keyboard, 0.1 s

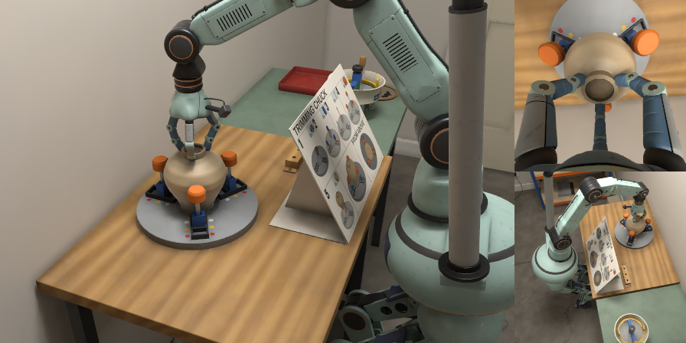R -147 588 1046, 0 100 0, -86 0 -51, 48, tips 0 -32 146, 26 16 146, -29 17 146. Base. Camera 766, 0 53 85, 100 0 0

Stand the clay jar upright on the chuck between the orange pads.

> x14 thumb 0 -16 8 index 17 11 12 middle -19 12 12
